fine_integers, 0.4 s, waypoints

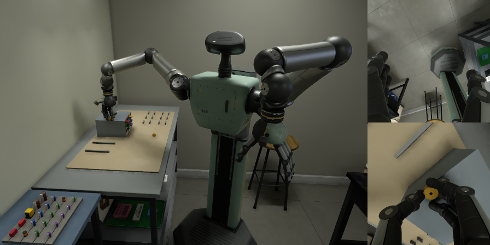R 197 -695 148, -1 0 -100, -8 -100 0, 17, tips 0 -14 145, 23 5 144, 0 20 148, -23 5 144. L 495 341 330, 0 0 -100, 0 -100 0, 126, tips 0 76 145, 23 -74 147, 0 -74 147, -23 -74 147. Base. Camera 1139 473 718, -77 -50 -39, -55 83 2
19674,-69478,14791,31364,-1191,-92,1714,0,-1446,14507,2303,498,14399,0,2038,14750,-2303,543,14427,49465,34066,33044,-31409,5,24,12610,0,7573,14487,2303,-7406,14654,0,-7406,14654,-2303,-7406,14654,0,0,0

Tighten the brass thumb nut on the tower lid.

19872,-69595,14793,31416,-511,16,1808,0,-1550,14511,2303,596,14400,0,2145,14755,-2303,560,14425,49482,34087,33023,-31420,4,37,12610,0,7573,14487,2303,-7406,14654,0,-7406,14654,-2303,-7406,14654,10,3,7
